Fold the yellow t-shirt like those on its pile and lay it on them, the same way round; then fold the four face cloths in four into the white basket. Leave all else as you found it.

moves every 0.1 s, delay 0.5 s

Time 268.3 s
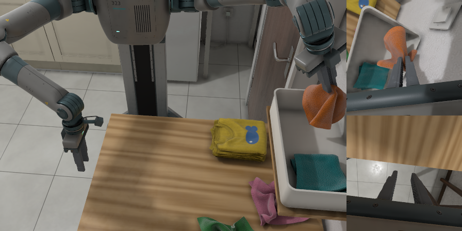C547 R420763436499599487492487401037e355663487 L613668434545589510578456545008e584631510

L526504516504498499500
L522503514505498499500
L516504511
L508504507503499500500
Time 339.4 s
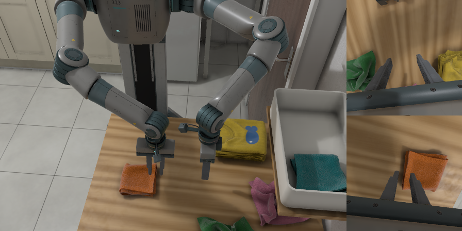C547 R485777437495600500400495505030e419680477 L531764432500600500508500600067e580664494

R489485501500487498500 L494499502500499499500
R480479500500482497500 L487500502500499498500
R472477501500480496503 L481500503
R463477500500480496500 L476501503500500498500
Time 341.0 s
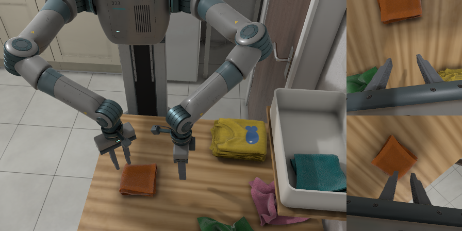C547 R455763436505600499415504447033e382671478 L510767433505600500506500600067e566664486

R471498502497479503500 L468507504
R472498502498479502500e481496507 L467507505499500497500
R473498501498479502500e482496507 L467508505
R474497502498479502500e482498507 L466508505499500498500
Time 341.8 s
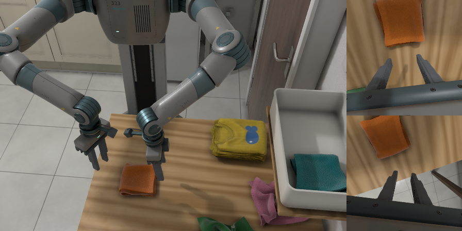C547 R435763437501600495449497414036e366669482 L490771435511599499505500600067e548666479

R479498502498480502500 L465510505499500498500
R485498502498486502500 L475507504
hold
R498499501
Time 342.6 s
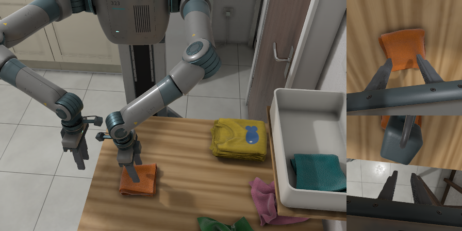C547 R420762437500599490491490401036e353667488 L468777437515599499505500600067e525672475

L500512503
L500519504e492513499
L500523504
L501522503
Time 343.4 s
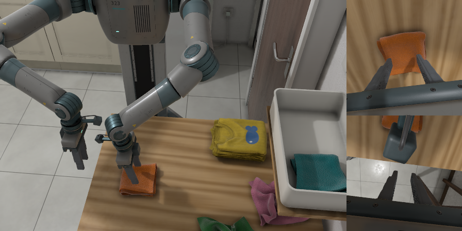C547 R420762437500599490492490401036e353667488 L467782438515599499505500600067e524674474

hold
L501504501
L501504501500500500490
L501503501500500500490
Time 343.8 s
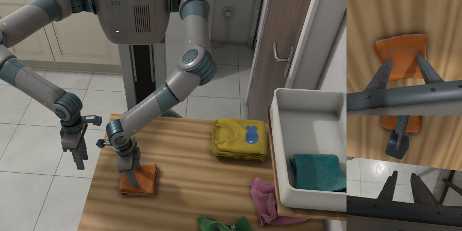C547 R420762437500599490492490401036e353667488 L467788438515599499505500600067e522679474

hold
L501503502
L501503502500500500490
hold
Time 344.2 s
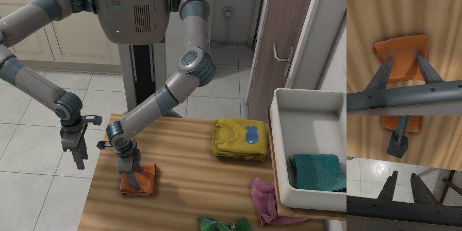C547 R420762437500599490492490401036e353667488 L467790438515599499505501600067e522681474

hold
hold
L501503502501500500490
hold
L501503502500500500490
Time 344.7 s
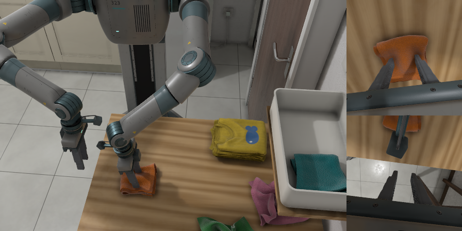C547 R420762437500599490492490401036e353667488 L467790438516599499505501600048e522681474

L501503502500500500500
L501503502500500500490
hold
L501503501500500500490
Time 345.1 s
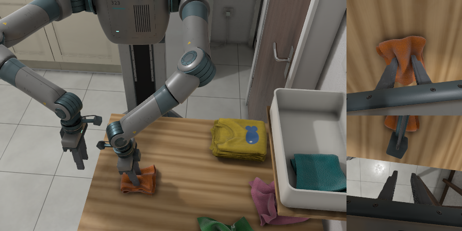C547 R420762437500599490492490401036e353667488 L467790438516599499505501600038e522681474

L501503501500500500490
L502503501500500500491
L502503501500500500491
L502503501500500500492
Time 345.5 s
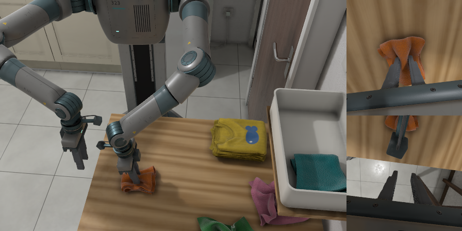C547 R420762437500599490492490401036e353667488 L467790438516599499505500600022e521681474

L502504501500500500492
L502504501500500500492
hold
hold
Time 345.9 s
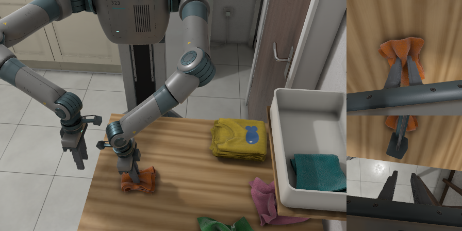C547 R420762437500599490492490401036e353667488 L467790438516599499505500600016e521681474

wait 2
L502497501
L503491501
L504484501
L504478501500499500500e505486501
L505472501500496500500e504483500
L506468501500492500500e506479501
L510463501501490500500
L512460501501488500500
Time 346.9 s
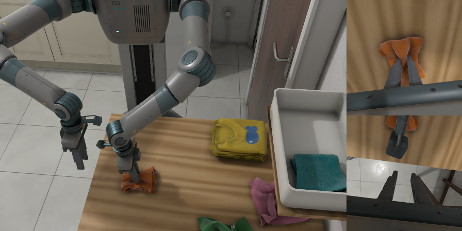C547 R420762437500599490492490401036e353667488 L467789438516599499505501600015e522680474

L515456502501487500500
L516456502500487500500
L513466502
hold
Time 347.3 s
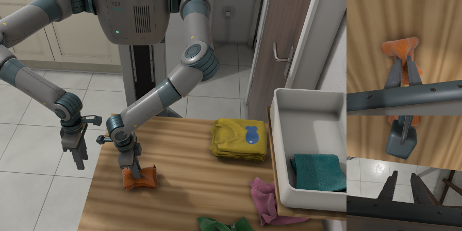C547 R420762437500599490492490401036e353667488 L469780438516599499500501600015e524674474

hold
hold
L501499500500498500500
L501499501e497500500
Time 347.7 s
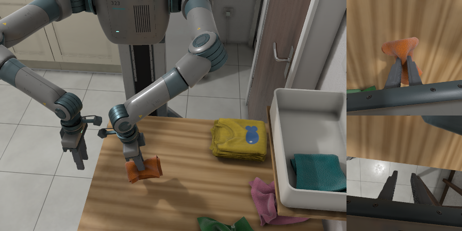C547 R420762437500599490492490401036e353667488 L473767438515599501487501599015e530666476

hold
hold
hold
L508482500500495500500
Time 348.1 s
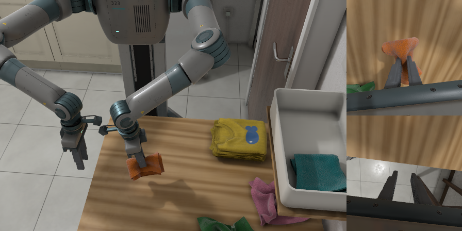C547 R420762437500599490492490401036e353667488 L474764438515599502485500599015e532663476

L517466498499491501500
L525451496499487501500e524473508
L529448496499486501500e526471510
L531447495499486501500e525471511
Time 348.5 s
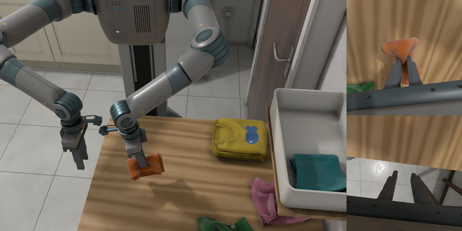C547 R420762437500599490492490401036e353667488 L474764438515599502484500599015e532662476

L532449495499486501500e526472513
L533449495499486501500
L534450495499486501500
L535450494499486501500
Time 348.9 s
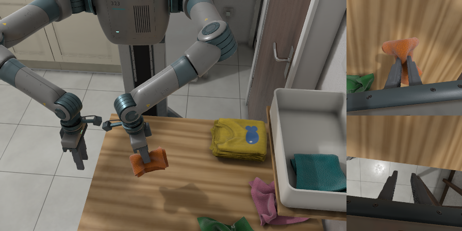C547 R420762437500599490492490401036e353667488 L479754437514599502476501597015e536657478

L536452494499486501500
L537453494499487500500e522481515
L538454494499487500500e520481515
L539455494499486500500e520482516
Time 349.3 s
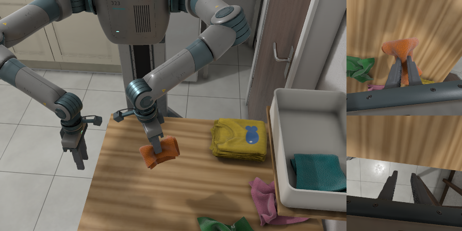C547 R420762437500599490492490401036e353667488 L490737435512599503462502592015e546647482

L540455494498486501500e520484516
L542455495497485500500e520484517
L544454496496483500500e520483518
L546452497496482500500e520483519
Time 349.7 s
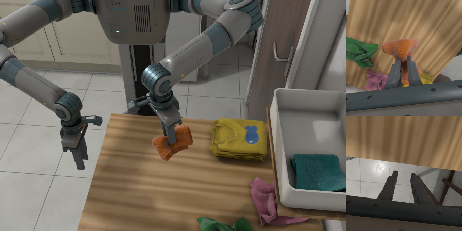C547 R420762437500599490492490401036e353667488 L501722433511599503449503586015e555640488

L548451498495481500500e520483521
L551451499495482499500e520484522
L552452500495482499500e519485522
L554453501495482499500e518486521
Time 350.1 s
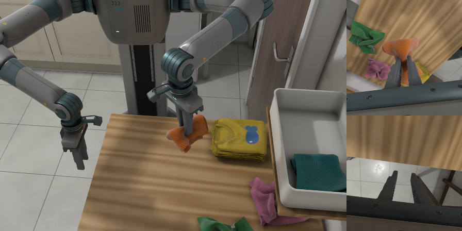C547 R420762437500599490492490401036e353667488 L514707431509600502437504577015e562634494

L555456502495481499500e517488520
L556461503495481499500e517491519
L556467503495481499500e517494518
L555475502495482499500e516497516
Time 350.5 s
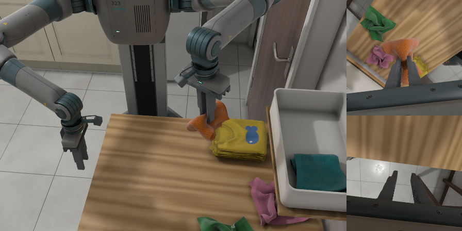C547 R420762437499599490492490401036e353667488 L530692430509600499423508563015e570628501

L554482502495482499500e516500514
L554489502497485499500e515504511
L555494502498489500500e515507508
L558498503500491500500e513509506
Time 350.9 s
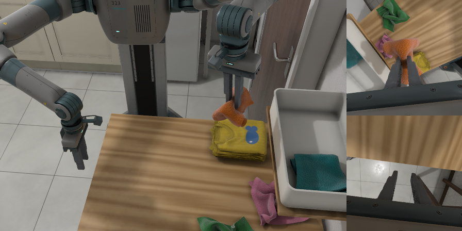C547 R420762437499599490492490401036e353667488 L548678431510599495412511546015e577623509

L560499503500492500500
L562499503500493499500
L562499503500493499500
L560500504500493499500e506510498
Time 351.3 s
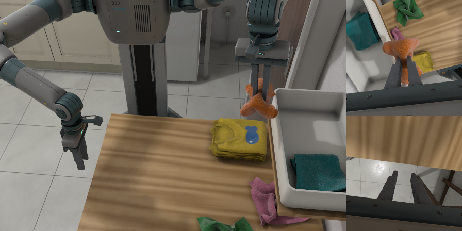C547 R420762437499599490492490401036e353667488 L566673431512599493405513529015e583622515

L557500504500493499500e503508496
L551500503500493499500e499507494
L545499503500493499500
L535499503500492499500
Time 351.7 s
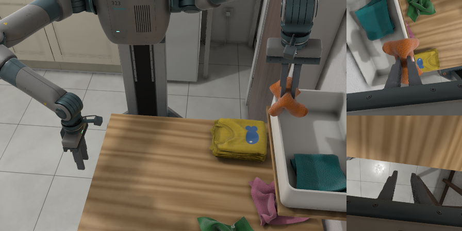C547 R420762437499599490492490401036e353667488 L586673432512599494403513522015e589625518

L525500502501493499500
L514500502
L506499502500497499500
hold
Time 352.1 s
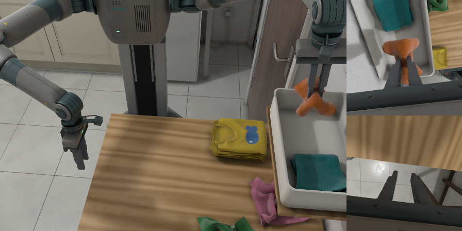C547 R420762437499599490492490401036e353667488 L604673433512599495402513515015e591628519

hold
hold
hold
hold
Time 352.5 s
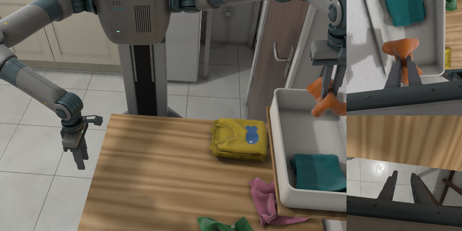C547 R420762437499599490492490401036e353667488 L613674433513599497401513510014e590630516

hold
L497498502
L497498502
hold
hold
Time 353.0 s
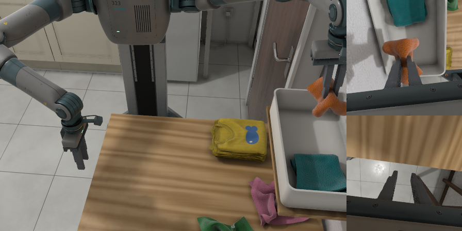C547 R420762437499599490492490401036e353667488 L613674433513599497401514509014e591630517

L499511501503498501500
L501526501506498502500
L501542501508498503500
L501551501509498504500e494527477
L501551501508498504500e494527480
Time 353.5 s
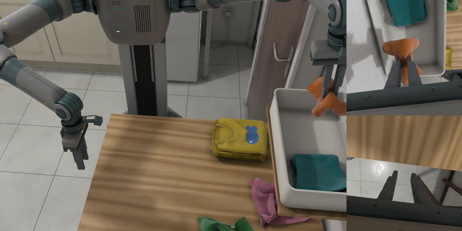C547 R420762437499599490492490401036e353667488 L613674433513599497401514509014e591630517

L500547502507498504500
L499539503505499504500
L498533503505499504500
L497527503503499504500
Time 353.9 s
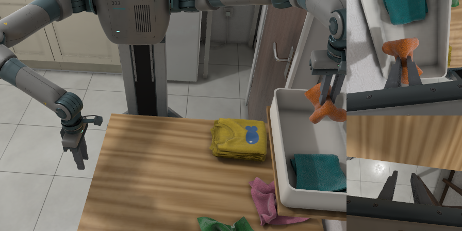C547 R420762437499599490492490401036e353667488 L613682433511599503401511509014e590634513

L496521502502499504500
L495517502502500503500
L494514503502500503500
L492512503
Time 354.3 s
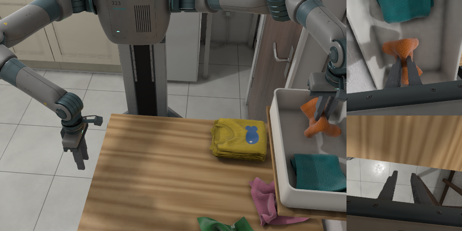C547 R420762437499599490492490401036e353667488 L614698433507599511401506509014e589641508

L492511503501500503500
L492511503
L492510503
L492510503
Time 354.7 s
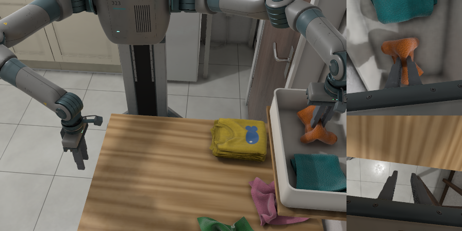C547 R420762437499599490492490401036e353667488 L613705433503599514400502508014e590646506

L492511502
L493513502e499503498
L493514502e499503498
Le499503498
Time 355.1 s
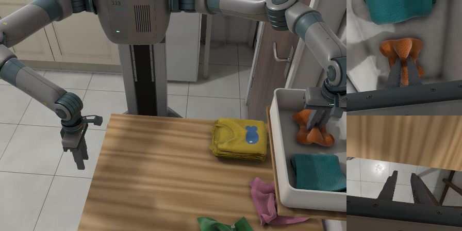C547 R420762437499599490492490401036e353667488 L611709433501599515400500509014e590649506

hold
L497512501
hold
hold
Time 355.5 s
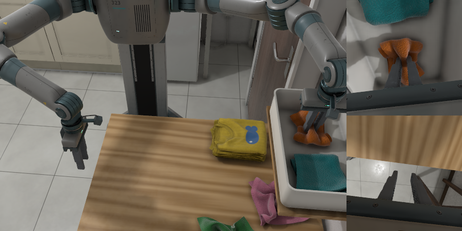C547 R420762437499599490492490401036e353667488 L609711433502599515400500509014e591649507

hold
hold
hold
hold
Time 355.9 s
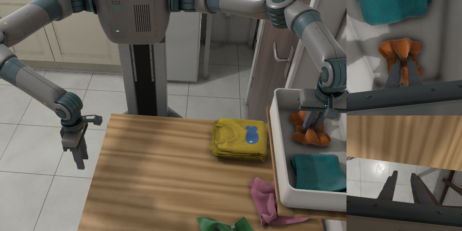C547 R420762437500599490492490401036e353667488 L609711433502599515400501509015e591648507

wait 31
L499511501500500502510
L499508502500500501500
L500506502500500501518
L501503502
L502503503500500500512
hold
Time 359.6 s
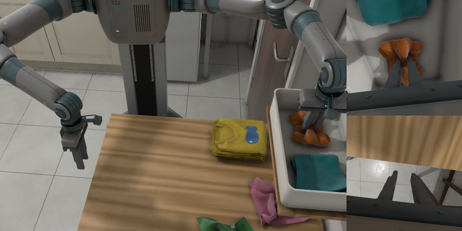C547 R420762437500599490492490401036e353667488 L608711433502599515400501509014e591648507

L501504502500500500513
hold
L500503502500500501511
hold
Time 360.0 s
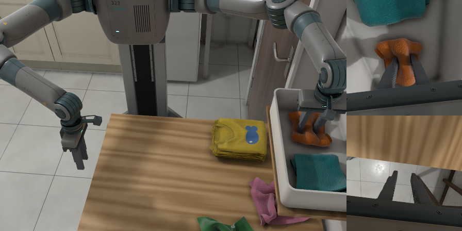C547 R420762437500599490492490401036e353667488 L608711433501599515400500509036e591648507

L500502502500500500505
hold
L500499502
L501493502
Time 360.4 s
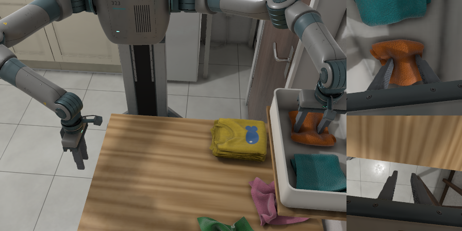C547 R420762437499599490492490401036e353667488 L608712433502599515400500509060e591648507

L500484502499500500500
L500474502
L499465502498500499496
L498461501497500497497
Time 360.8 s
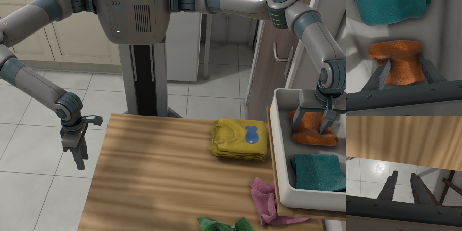C547 R420762437499599490492490401036e353667488 L608712433502599515400501509076e592648508

L498460500495500496500
L498460499494500495497
L499462499494500495500
L499472500495500496500e495484502
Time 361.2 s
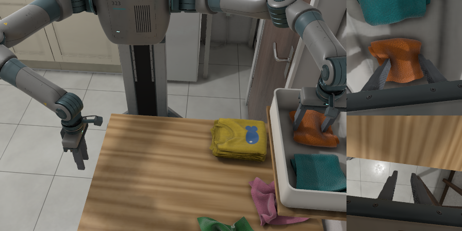C547 R420762437499599490492490401036e353667488 L609708433502599515400501509076e591646508

hold
hold
L498498501
hold
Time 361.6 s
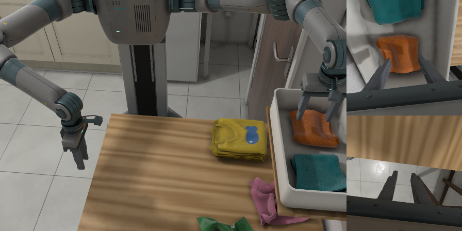C547 R420762437499599490492490401036e353667488 L608696433505599510400505509073e591641510

hold
hold
hold
hold
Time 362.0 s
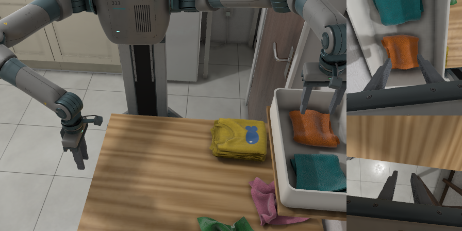C547 R420762437499599490492490401036e353667488 L609689432509599506401508508070e590636512

L498499498499508500497
L497499493498515501500
L496499490497521502500
L496499488497523502497
L496500488497523502500
L496500488497523502500
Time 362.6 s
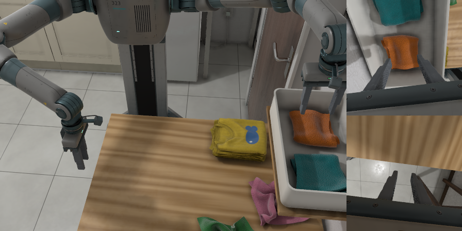C547 R420762437499599490492490401036e353667488 L608689432509599506401508508070e590636512

L496500488497523502500
L496500489497524502496
L496500489496524502500
L496500489496523502500
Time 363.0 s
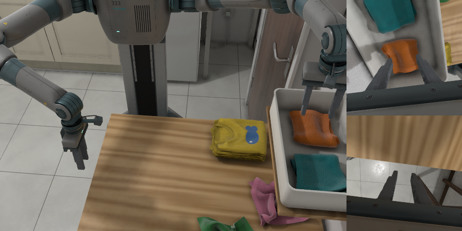C547 R420762437499599490492490401036e353667488 L608689429508600502404507527064e590637512

L496500488496523502500e491505489
L496501488497523502497e487505488
L496501488497523500500
L496501488497523498500
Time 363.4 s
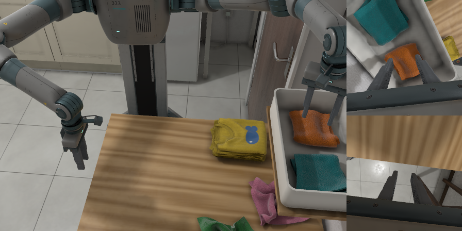C547 R420762437499599490492490401036e353667488 L607690425505600497414506551060e589639510

L496502488497523496500
L496503487497522495497
L496504487497522495500
L496505487497522495500
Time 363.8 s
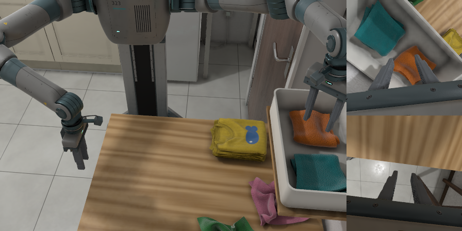C547 R420762437499599490492490401036e353667488 L606690420501600492430507572057e588640508

L497506488497523495500
L496507488497523495497
L496509489497523495500
L496510489497522495500
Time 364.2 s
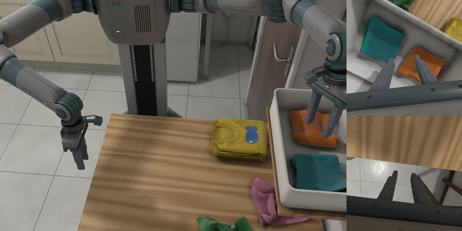C547 R420762437499599490492490401036e353667488 L606691416502599489451510587054e586642505

L497512491497522495500
L497516492498521496500e498509496
L497531495501516497500e496515491
L497543496503509498500e493523486
